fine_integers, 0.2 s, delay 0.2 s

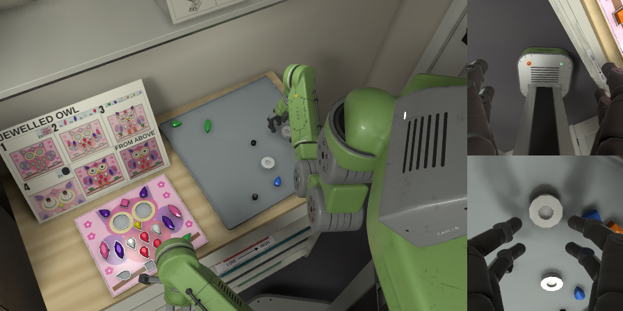R 153 -598 43, 1 1 -100, -89 46 -1, 52, tips 18 -34 147, 18 34 146, -18 34 147, -18 -34 147. L 388 5 135, 0 0 -100, 0 -100 0, 126, tips 18 74 147, 18 -74 147, -18 -74 147, -18 74 147. Base. Camera 291 284 1224, 2 -54 -84, -99 -11 5
15328,-59812,4329,-16336,26707,0,5218,1817,-3392,14652,1842,3427,14633,-1842,3399,14669,-1842,-3418,14676,38822,518,13536,-31403,-5,36,12610,1842,7401,14657,1842,-7408,14653,-1842,-7408,14653,-1842,7408,14653,0,0,0

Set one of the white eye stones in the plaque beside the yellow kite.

14922,-60234,3809,-16517,26664,-45,5205,1817,-3352,14651,1842,3405,14713,-1842,3432,14673,-1842,-3367,14700,38831,564,13534,-31408,-8,28,12610,1842,7401,14657,1842,-7409,14653,-1842,-7409,14653,-1842,7408,14653,-1,13,2
